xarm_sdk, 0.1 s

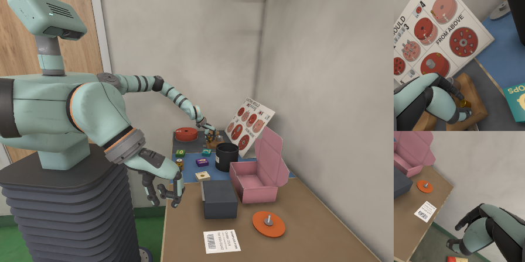R 477 -326 264, 0 0 -100, 100 1 0, 11, tips 12 23 104, 13 56 105, 5 37 62. L 532 447 53, 0 0 -100, -92 -39 0, 9, tips 13 -24 104, 13 -54 106, 5 -36 62. Base. Camera 565 -588 509, -10 93 -36, 99 11 0
right.set_servo_cartesian([476.8, -326.0, 263.9, -179.8, 0.2, 90.4])
right.set_gripper_position(117)
right.move_thumb(12.5, 22.8, 104.4)
right.move_index(13.0, 56.4, 105.0)
right.move_middle(5.3, 36.7, 61.9)
left.set_servo_cartesian([532.0, 447.5, 52.7, -179.8, 0.0, -67.3])
left.set_gripper_position(97)
left.move_thumb(12.8, -23.6, 104.3)
left.move_index(12.6, -54.3, 105.7)
left.move_middle(5.1, -36.4, 62.4)
base.move(0.0, 0.0, 0.0)

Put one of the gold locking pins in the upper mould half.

right.set_servo_cartesian([476.8, -326.2, 264.0, -179.8, 0.1, 90.4])
right.set_gripper_position(120)
right.move_thumb(12.6, 22.5, 104.5)
right.move_index(12.9, 56.3, 105.0)
right.move_middle(5.3, 36.9, 62.0)
left.set_servo_cartesian([532.0, 447.3, 50.6, -179.7, 0.0, -67.3])
left.set_gripper_position(38)
left.move_thumb(12.8, -27.5, 104.3)
left.move_index(13.6, -48.5, 105.7)
left.move_middle(5.0, -36.8, 61.9)
